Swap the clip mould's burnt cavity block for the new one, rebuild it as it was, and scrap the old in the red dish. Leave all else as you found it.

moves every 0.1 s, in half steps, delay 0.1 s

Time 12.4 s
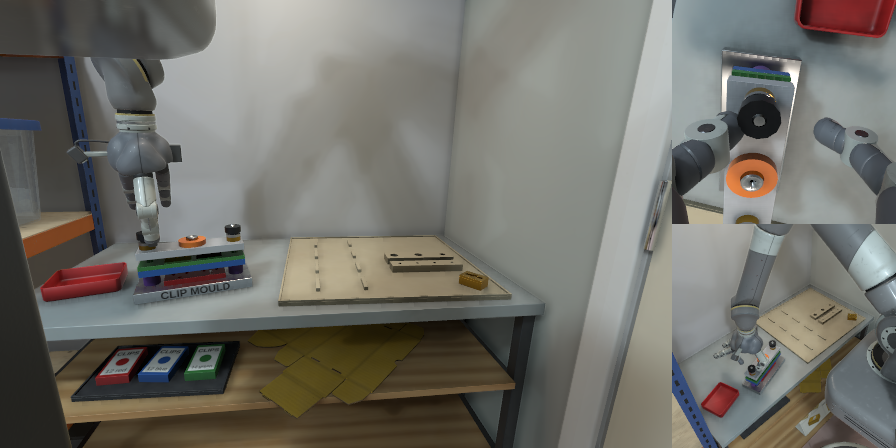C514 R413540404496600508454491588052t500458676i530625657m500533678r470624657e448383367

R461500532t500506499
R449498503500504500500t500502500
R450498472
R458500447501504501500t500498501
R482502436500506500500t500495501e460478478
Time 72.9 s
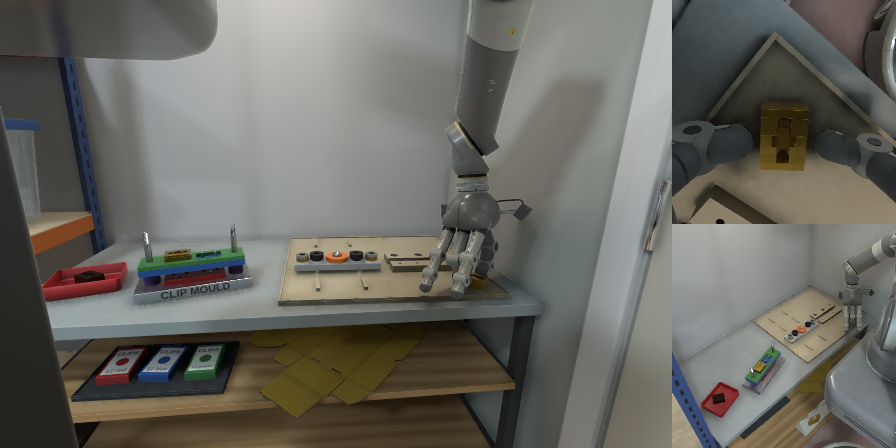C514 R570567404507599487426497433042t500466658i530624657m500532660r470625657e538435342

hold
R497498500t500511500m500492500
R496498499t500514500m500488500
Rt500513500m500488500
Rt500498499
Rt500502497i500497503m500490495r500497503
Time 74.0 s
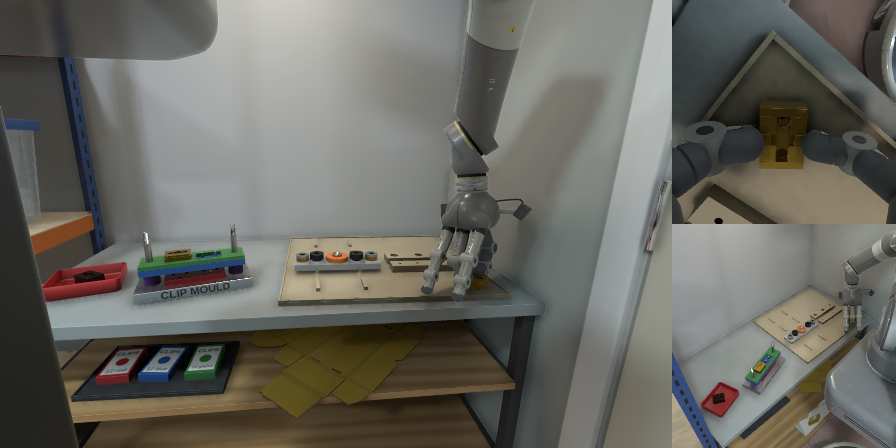C514 R569567404507599487426497433025t500474657i530616664m500522658r470617664e538435342

R499488501i500492505r500492505
R500470500i500492505r500492505e506480487
R501444499500504500500i500492505m500473484r500492505
R500422500500508500500i500492505r500492505
R494402500500522500500i500493504r500492504
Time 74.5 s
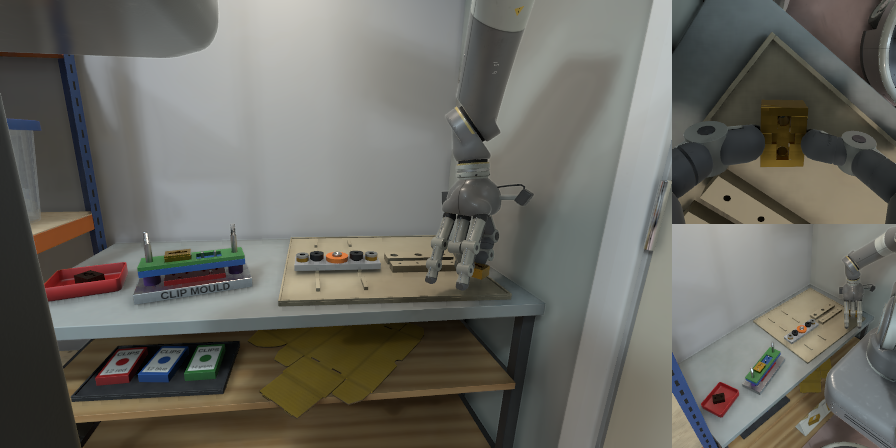C514 R569558404507599487424497435024t500475658i530604672m500522660r470605672e538430340

R486388501499536499500
R462390501499544499500
R434406503500544500500i500498500r500496502e478420489
R405438504499544499500e477440496
R385468503497544500500i500498501r500497501
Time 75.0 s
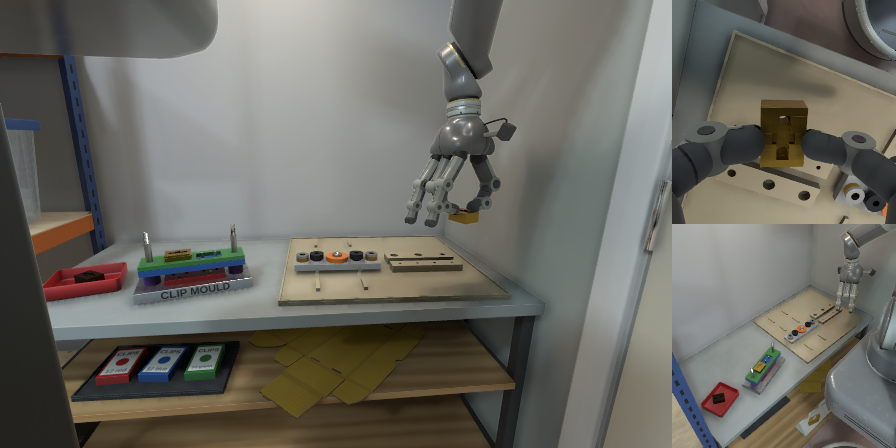C514 R558531405504599486406499465024t500475658i530597675m500522660r470596676e535407337

R377488503497544500500i500497501
R377494503499544499500
R378498502500544500500
R378500502499544501500e474482520
R378500505499544501500e473486524
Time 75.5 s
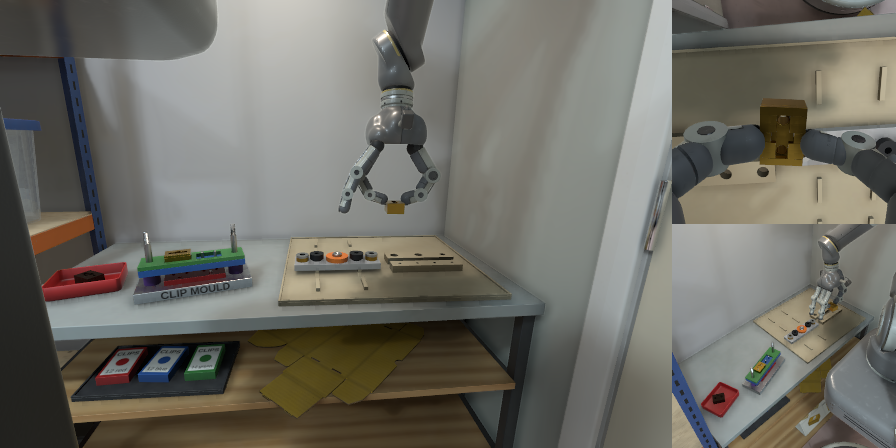C514 R524529405499599485400500508024t500475658i530594676m500522660r470594676e526396341

R378500505497544500500e469486526
R377498503497544500500
R378498502499544501500
R378498502499544501500
R378498502499544501500
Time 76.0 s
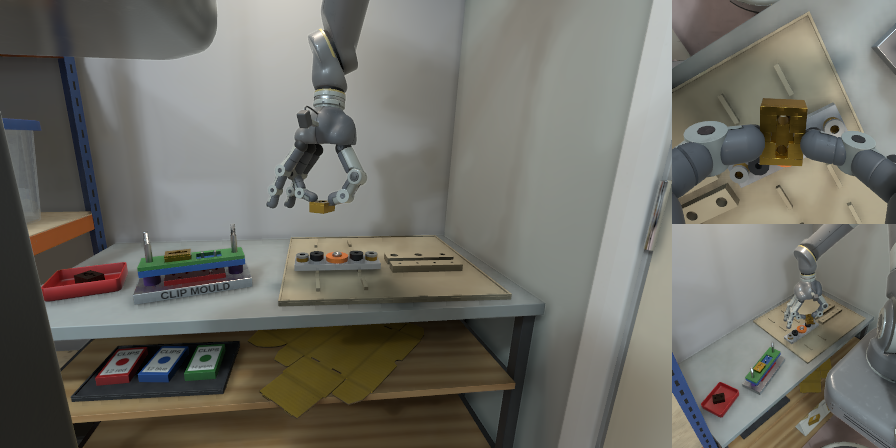C514 R490529406492599485413501549024t500475658i530594676m500522660r470594676e516392349

R378498502500544500500e456490528
R378498502500542500500
R380498503499542501500
R383498503499544501500
R391500503499540501500
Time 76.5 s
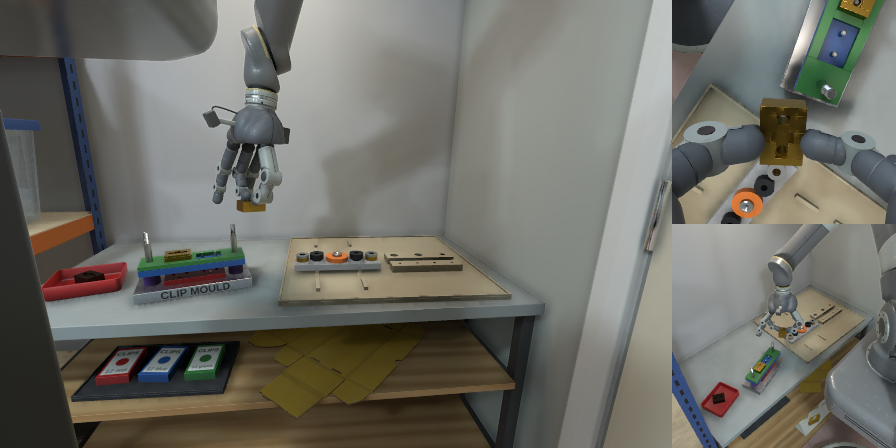C514 R456529407487598488440502580024t500475658i530594676m500522660r470594676e502388358

R405506499499534501500
R436530500499524501500e468518530
R465554501500514503500e484538534
R486568501501508501500e489546533
R497566500e490546529
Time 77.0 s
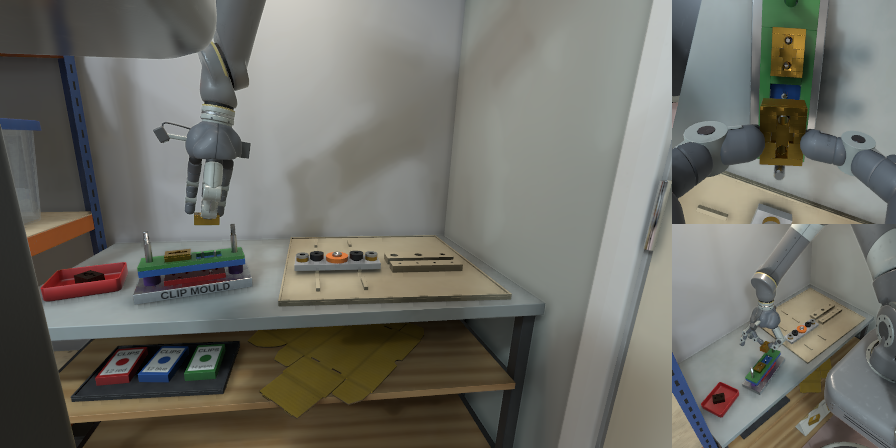C514 R437538408484598491461502592024t500475658i530594676m500522660r470594676e489391367

R500550500e494536522
R503532500e497524513
R503514500e498510506
Re499502501
hold
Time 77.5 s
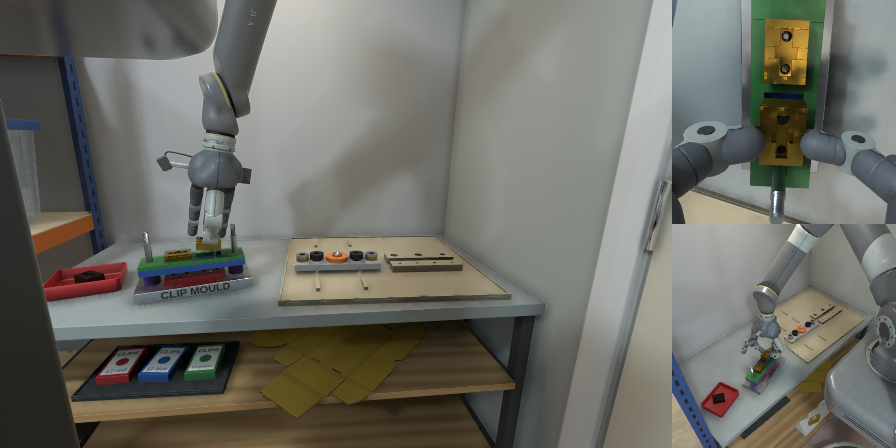C514 R437548408484598491462502592024t500475658i530594676m500522660r470594676e488400372

hold
R500500500
R499502499497500495500
R499504499494500489500
R497506500
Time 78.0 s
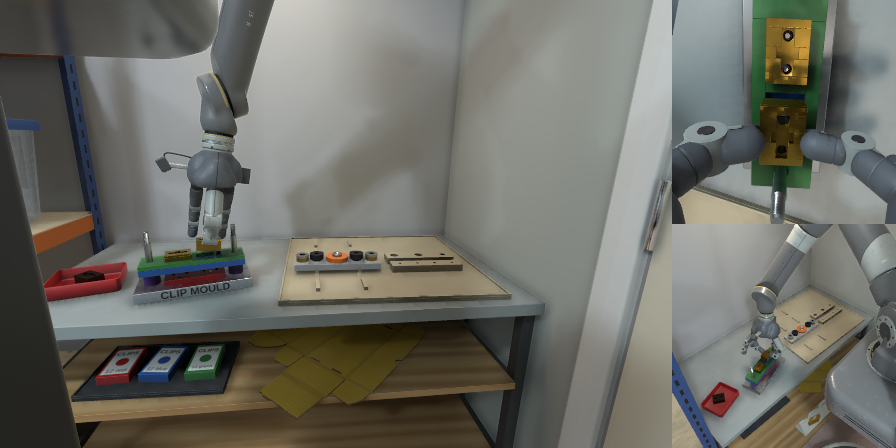C514 R437549407486599490462504592024t500475658i530594676m500522660r470594676e486400373

R499508499
R503508497
R501508499
R497506500
R497504500
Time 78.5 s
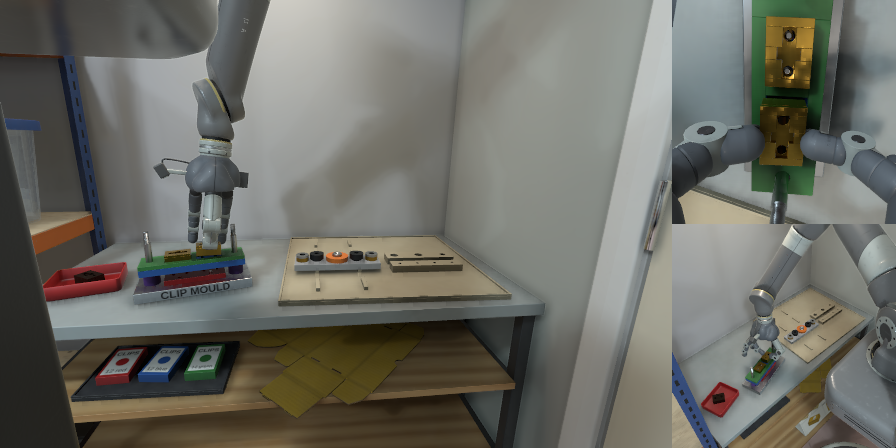C514 R437551407489599488462506592024t500475658i530594676m500522660r470594676e483401374

R501502501
R503502503
R502502504
R500502503501500499500
R500500500505500497500
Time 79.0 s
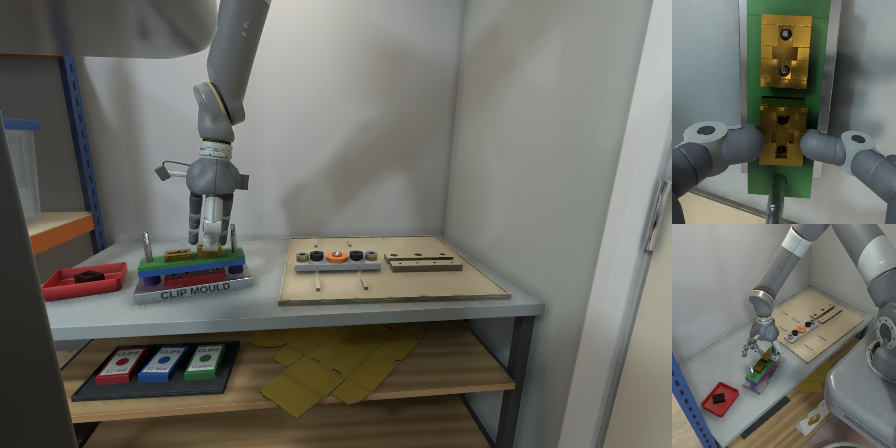C514 R437552408489599489462506592024t500475658i530594676m500522660r470594676e483403375

R500500497510500498500
R500502497508500497500
R500504497504500498500
R499506499
R500506497
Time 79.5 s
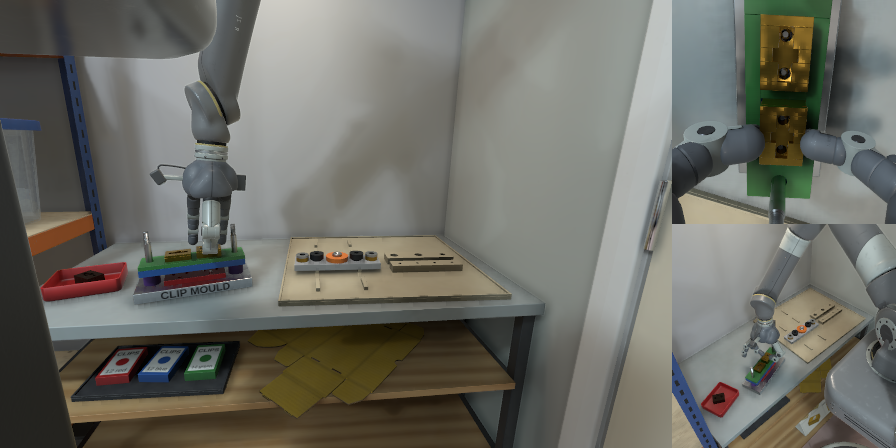C514 R436553407491599494462502593024t500475658i530594676m500522660r470594676e479400375

R500508497
R499508499
R500512500
R501514499
R500500500
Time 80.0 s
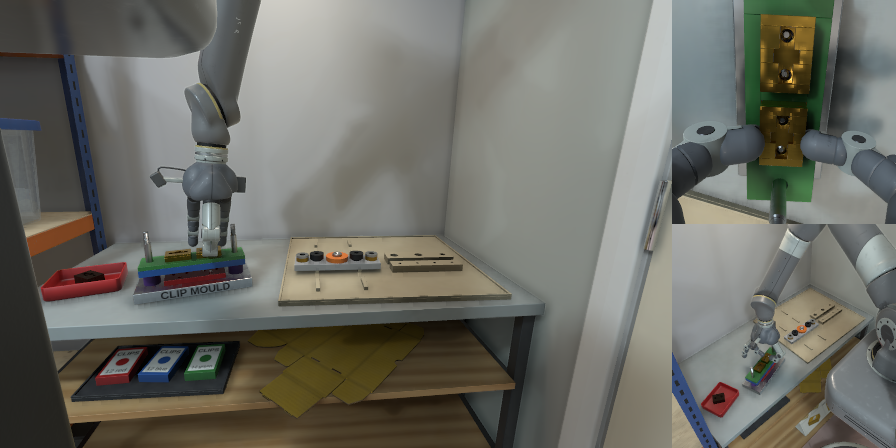C514 R436554407491599495462501593024t500474658i530594676m500522659r470594676e478400375

R500498500
hold
hold
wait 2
R500498497t500514492m500478488
Rt500506497m500491496
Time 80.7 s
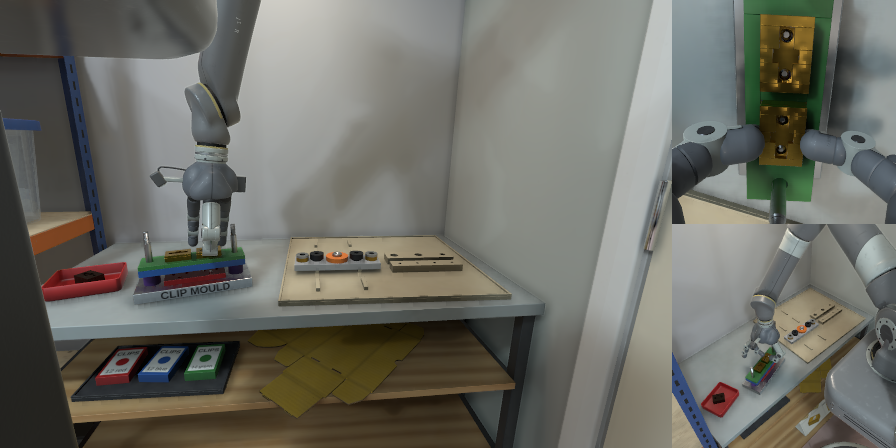C514 R436554407491599494462502593024t500474658i530594676m500521659r470594676e478400375

R500498500t500499500m500501500
Rt500498500m500502500
Rt500496500m500504500
R500498500t500495500m500505500
R500490500i500514493m500505500r500514493
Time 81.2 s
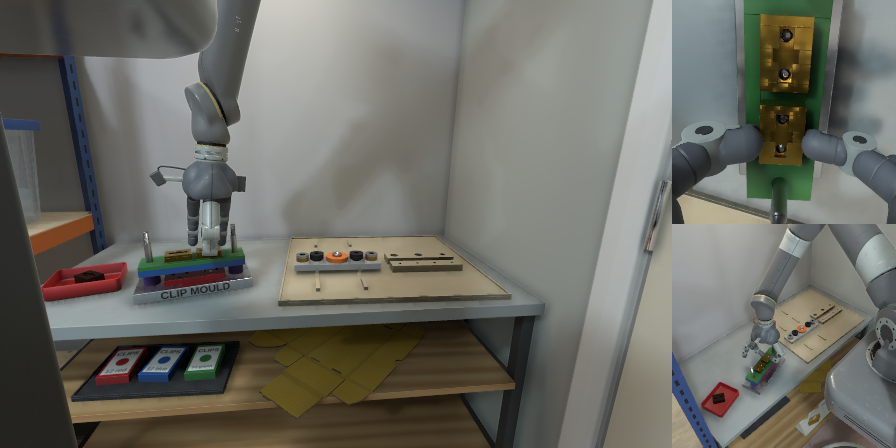C514 R436554407491599494462502593027t500473658i530594676m500523660r470594676e479400375

R500476500501500499500i500517491r500520489
R500460497503500497500t500499500i500521488r500520488
R499446499505500494500i500518488r500516489
R499436499505500491500i500513490r500512491
R499434499506500490500i500508493r500508493
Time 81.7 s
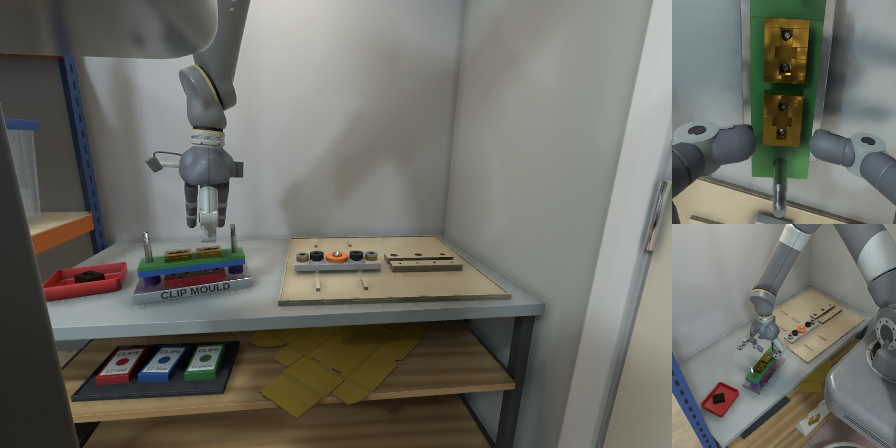C514 R436545407493600497462500593036t500469658i530616664m500528660r470616664e476392371

R499450499507500493500r500505496
R499468499504500496500i500505496
R500484500
R501496501499500499500
hold
